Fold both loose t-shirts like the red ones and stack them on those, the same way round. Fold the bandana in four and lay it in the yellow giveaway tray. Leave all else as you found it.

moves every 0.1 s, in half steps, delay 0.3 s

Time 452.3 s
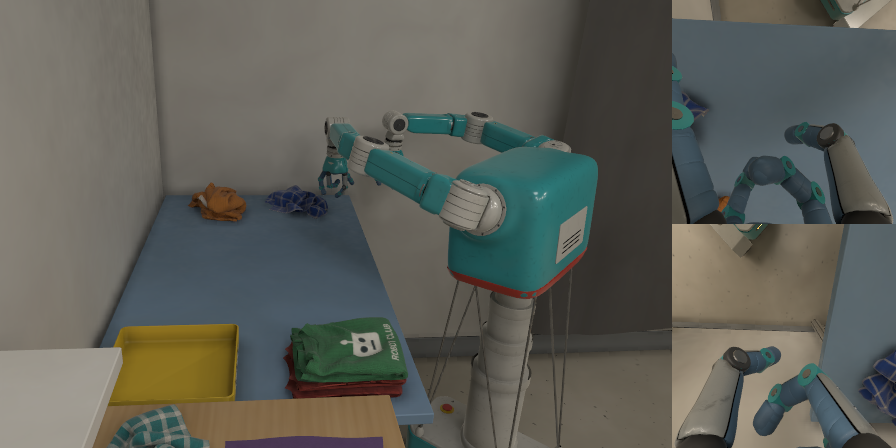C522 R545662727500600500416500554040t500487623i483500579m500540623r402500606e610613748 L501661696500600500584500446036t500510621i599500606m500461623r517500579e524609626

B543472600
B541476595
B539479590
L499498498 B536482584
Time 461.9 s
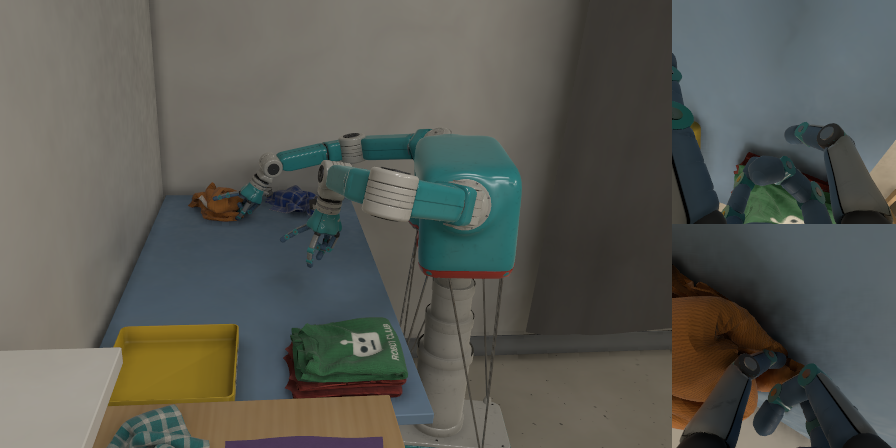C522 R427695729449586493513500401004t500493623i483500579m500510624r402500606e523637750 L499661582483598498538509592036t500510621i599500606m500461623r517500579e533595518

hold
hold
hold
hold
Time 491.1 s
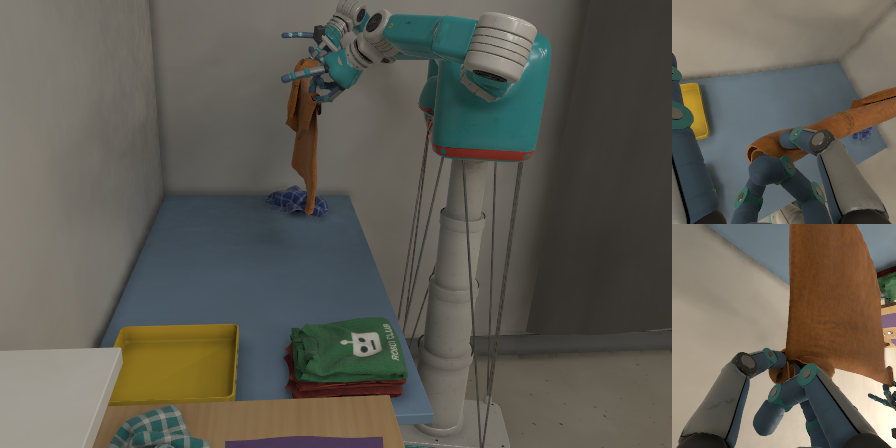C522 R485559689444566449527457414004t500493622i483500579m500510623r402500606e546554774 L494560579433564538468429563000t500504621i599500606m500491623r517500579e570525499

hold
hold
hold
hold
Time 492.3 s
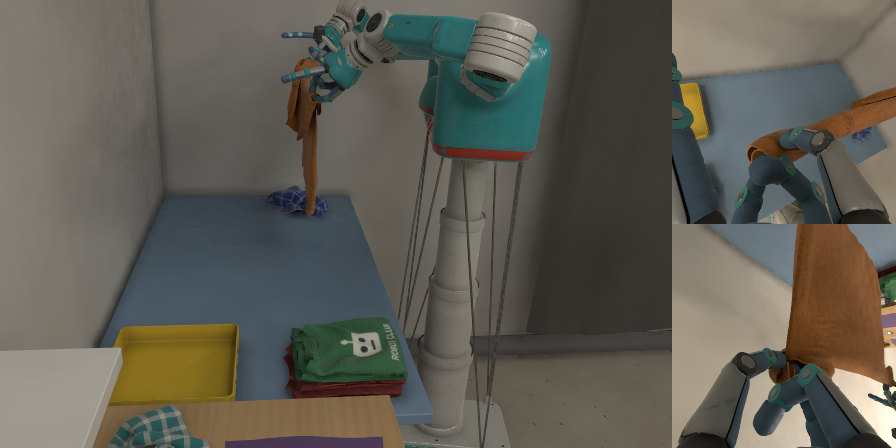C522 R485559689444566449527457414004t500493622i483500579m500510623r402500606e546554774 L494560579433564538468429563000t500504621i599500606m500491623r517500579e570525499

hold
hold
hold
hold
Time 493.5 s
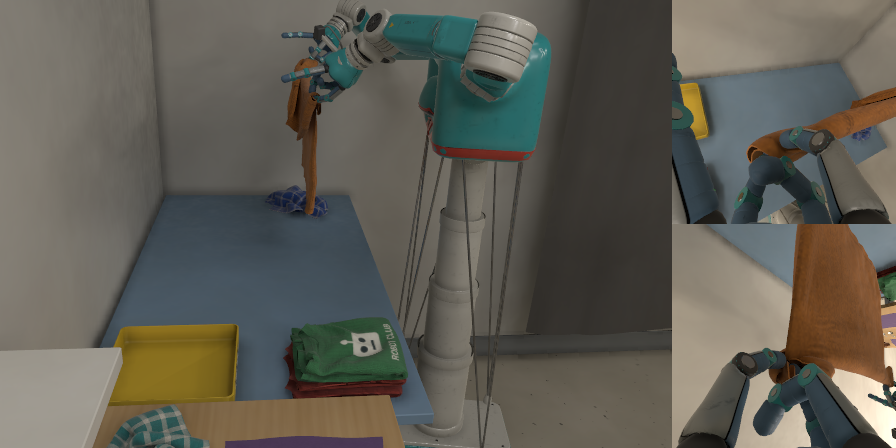C522 R485559689444566449527457414004t500493622i483500579m500510623r402500606e546554774 L494560579433564538468429563000t500504621i599500606m500491623r517500579e571525499

Re496508500 Le501512502
Re495510498 L502496499e501516502
Re495510498 Le501520502
Re494512496 Le499522503
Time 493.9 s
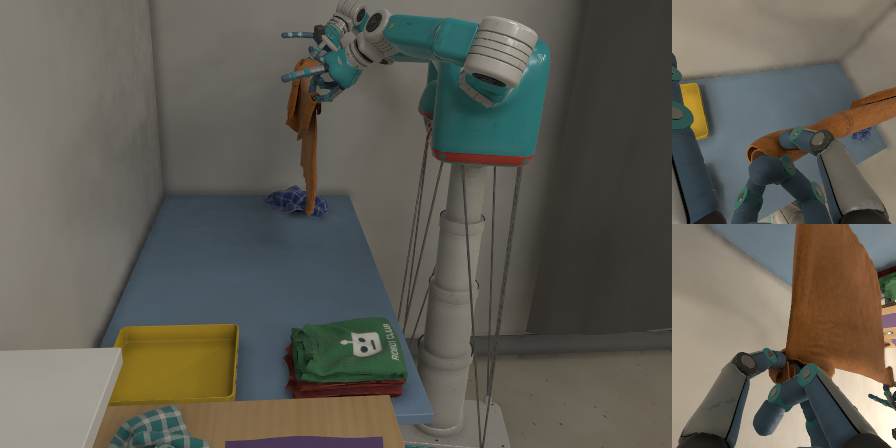C522 R485559689444566449527457414004t500493622i483500579m500510623r402500606e545556773 L494560579433564538468429563000t500504621i599500606m500491623r517500579e571528499

Re492514497 Le499526503
Re492514495 Le496530501
Re492514495 Le492534501
Re493514494 Le490534502
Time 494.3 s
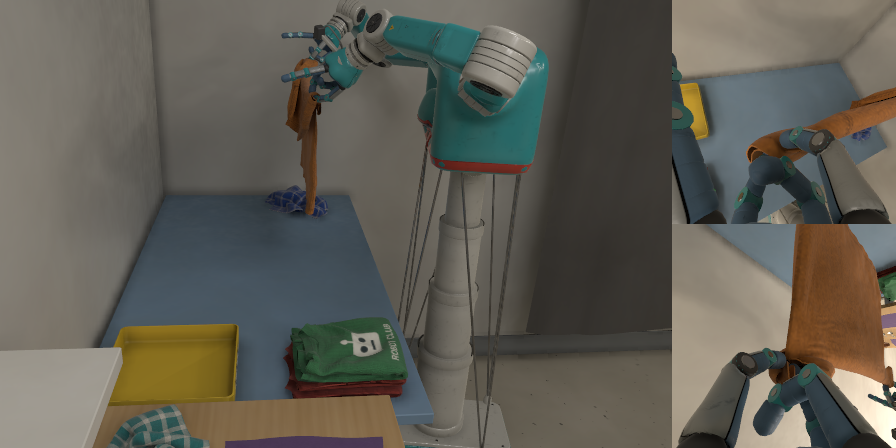C522 R485559689444566449527457414004t500493622i483500579m500510623r402500606e544558773 L494560579433564538468429563000t500504621i599500606m500491623r517500579e571533500

Re494514496 Le490536502
Re493514494 Le486538503
Re493514494 L503496501e484538502
Re493512494 Le484534504
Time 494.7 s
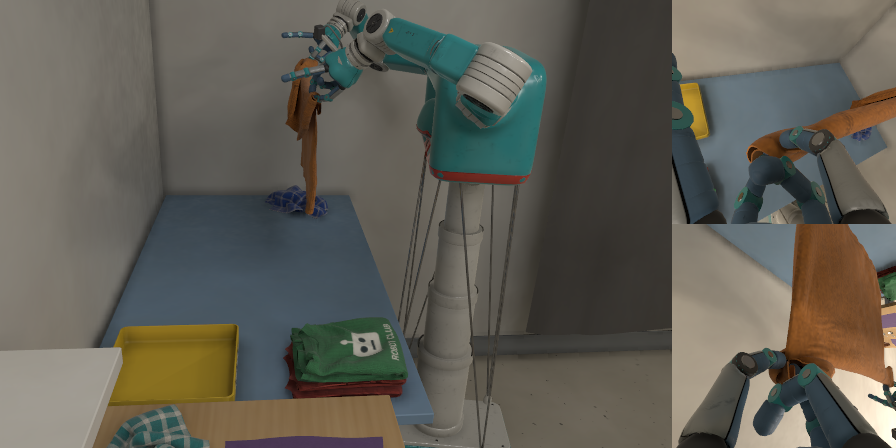C522 R485559689444566449527457414004t500493622i483500579m500510623r402500606e542561772 L494560579433564538468429563000t500504621i599500606m500491623r517500579e570538500

R503496501e493514494 Le482536505
Re493516492 Le481538505
Re493516492 Le479538506
Re493514492 Le477538507
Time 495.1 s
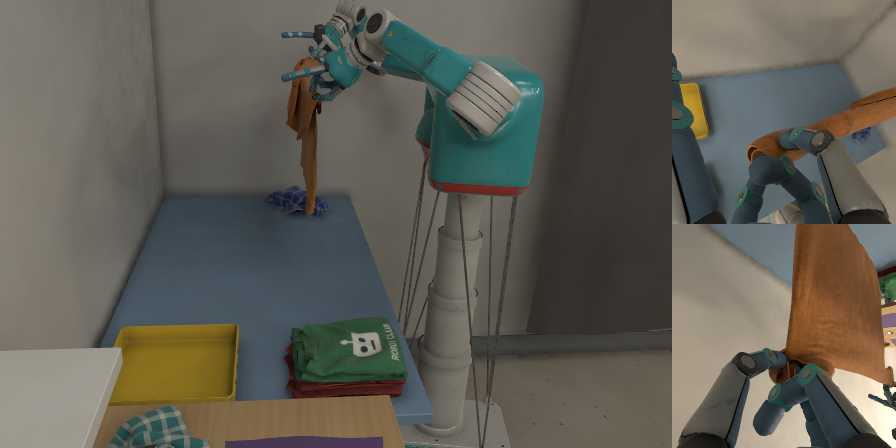C522 R485559689444566449527457414004t500493622i483500579m500510623r402500606e540564770 L494560579433564538468429563000t500504621i599500606m500491623r517500579e566548500

Re493514492 Le477536507
Re493514492 Le479530508
Re495514491 Le479528508
Re495512491 Le479528508
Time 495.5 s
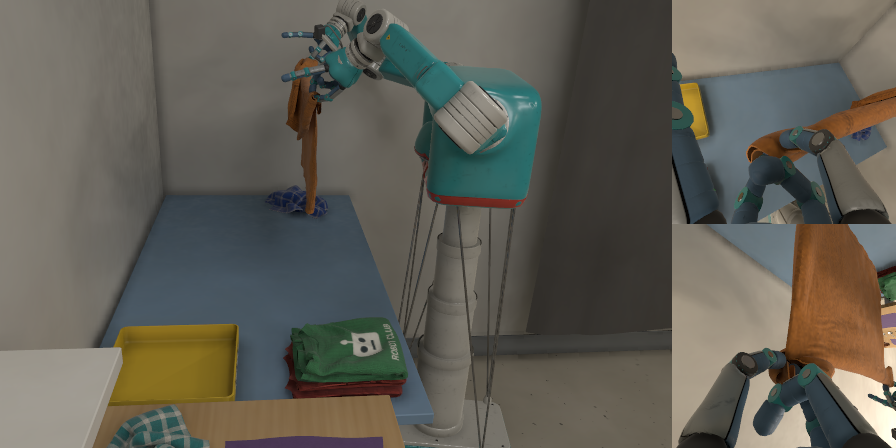C522 R485559689444566449527457414004t500493622i483500579m500510623r402500606e539567768 L494560579433564538468429563000t500504621i599500606m500491623r517500579e561557502

Re495512491 Le482526509
Re494514490 Le478528511
Re494514490 Le476528511
Re495512491 L501496502e478526511
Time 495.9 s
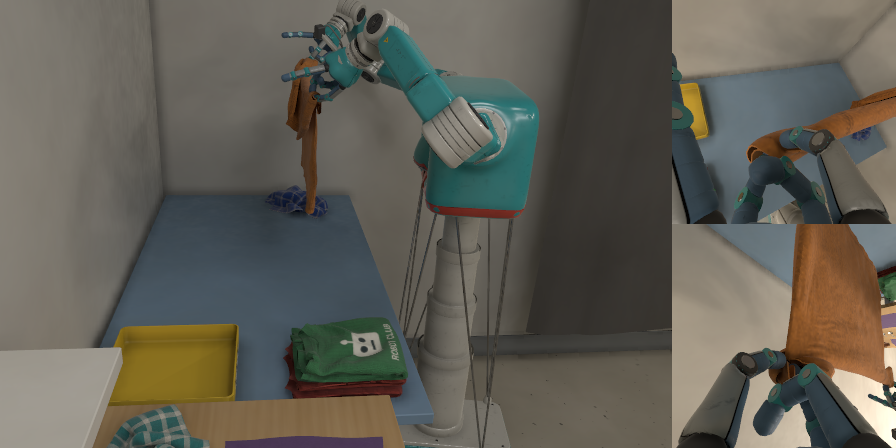C522 R485559689444566449527457414004t500493622i483500579m500510623r402500606e538570767 L494559579433564538468429563000t500504621i599500606m500491623r517500579e557561503

Re494514490 Le479524512
Re493516488 Le477526513
Re495514487 Le477526513
Re495514487 L502498499e478526515
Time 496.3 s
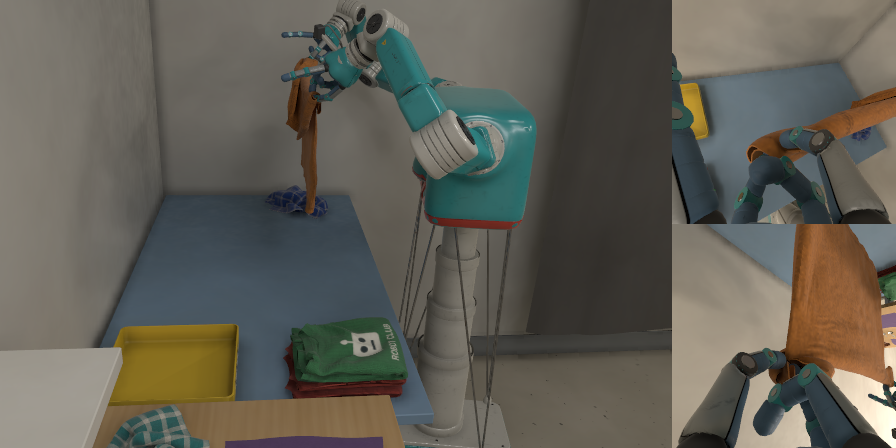C522 R485559689444566449527457414004t500493622i483500579m500510623r402500606e536572765 L494559579433564538468429563000t500504621i599500606m500491623r517500579e553567505

Re495516487 Le476526516
Re495516487 Le479524517
Re494516485 Le479522517
Re494516485 Le479522517
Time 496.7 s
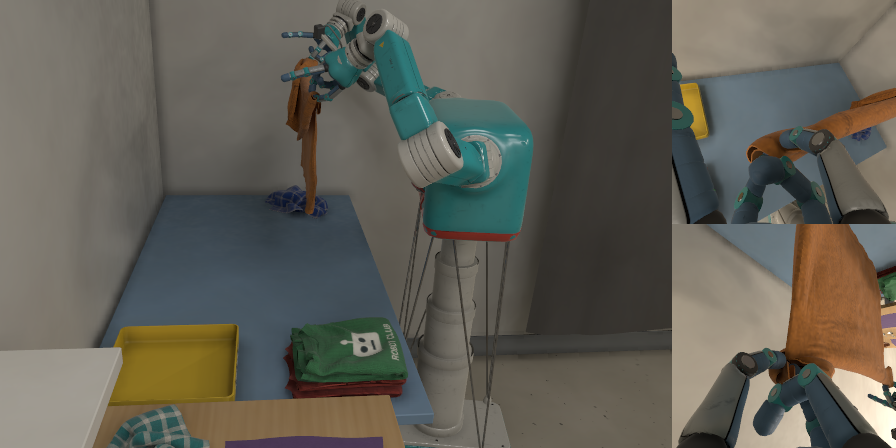C522 R485559689444566449527457414004t500493622i483500579m500510623r402500606e535575762 L494559579433564538468429563000t500504621i599500606m500491623r517500579e548573508

R502498499e497514486 Le481520518
Re497514486 Le482520520
Re496514484 L503498501e480520521
Re496514484 Le482518520
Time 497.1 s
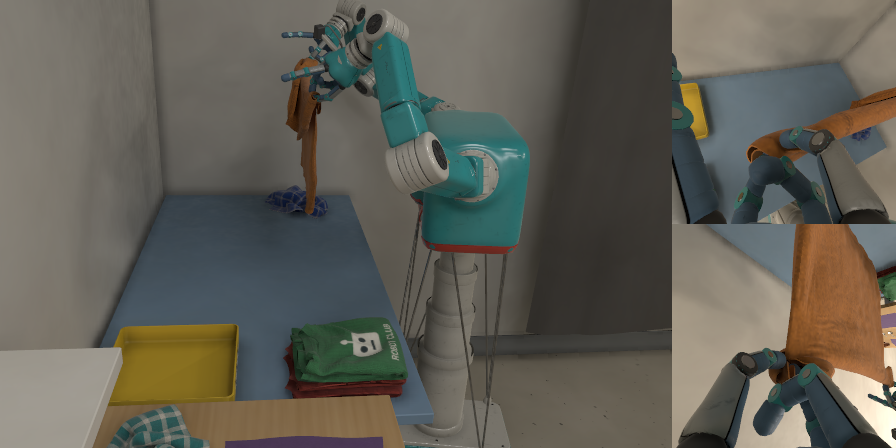C522 R485559689444566449527457414004t500493622i483500579m500510623r402500606e534579758 L494559579433564538468429563000t500504621i599500606m500491623r517500579e542579513

Re497512486 Le487514516
Re498510490 Le490512513
Re499508492 Le492510512
Re499508492 Le492508512
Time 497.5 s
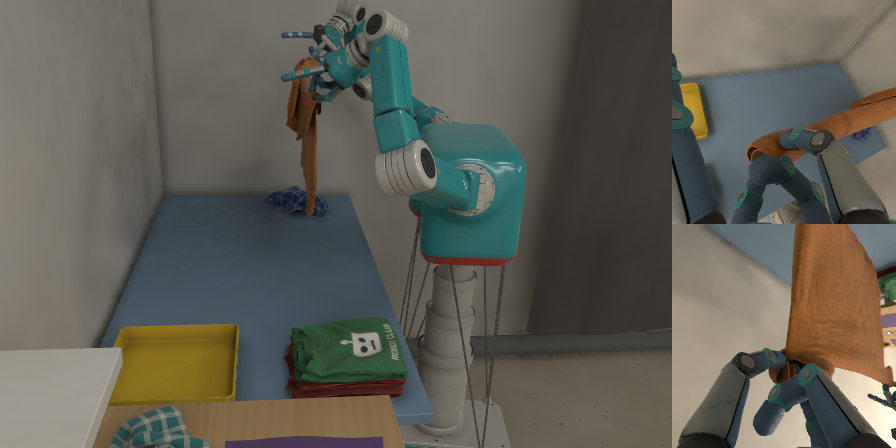C522 R485559689444566449527457414004t500493622i483500579m500510623r402500606e533582755 L494560579433564538468429563000t500504621i599500606m500491623r517500579e539582516

Re499508492 Le493508509
hold
R503498501e499506496 L502500499e496506506
Re499506498 Le497506508
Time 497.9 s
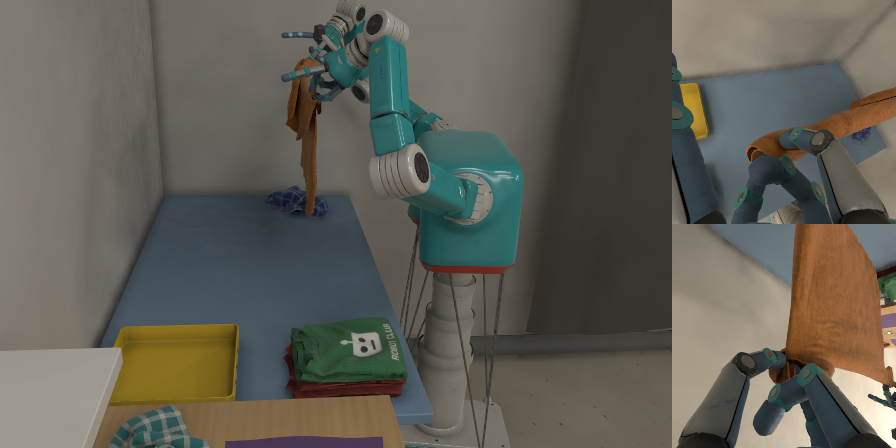C522 R485559689444566449527457414004t500493622i483500579m500510623r402500606e532584752 L494559579433564538468429563000t500504621i599500606m500491623r517500579e537585519

R502500499
hold
hold
R503498501
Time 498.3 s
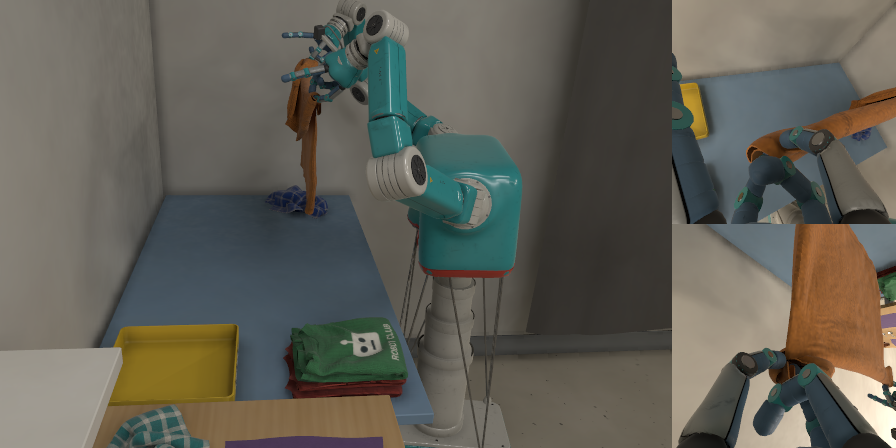C522 R485559689444566449527457414004t500493622i483500579m500510623r402500606e532584752 L494560579433564538468429563000t500504621i599500606m500491623r517500579e536586520

L502498499499500498500
hold
hold
hold
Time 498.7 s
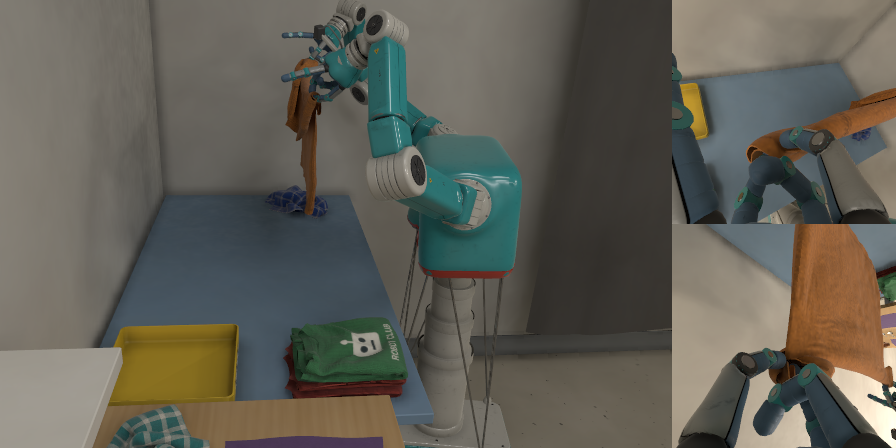C522 R485559689444566449527457414004t500493622i483500579m500510623r402500606e532584752 L494560579433564538468429563000t500504621i599500606m500491623r517500579e536586520

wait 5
Li496500504
Li486500511
Li486500511
Li485500510
Li485500509
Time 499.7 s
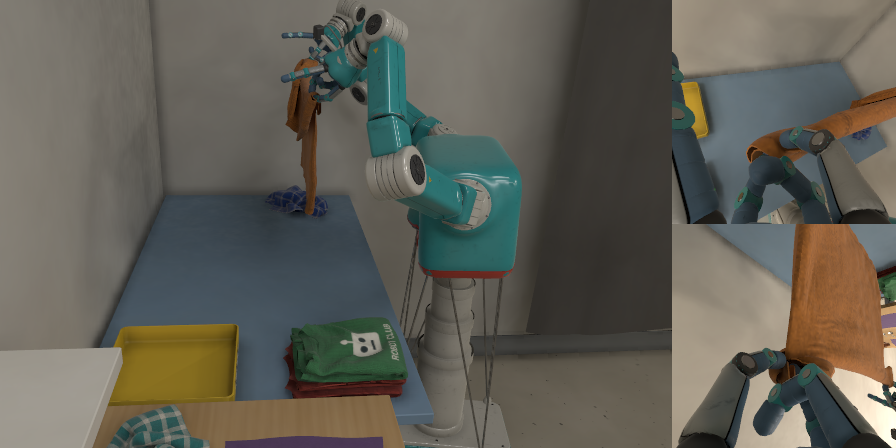C522 R485559689444566449527457414004t500493622i483500579m500510623r402500606e532584752 L494560579433564538467429563000t500504621i597500608m500491623r517500579e536586520

Li486500507
Li489500505
Li493500502
Li494500501
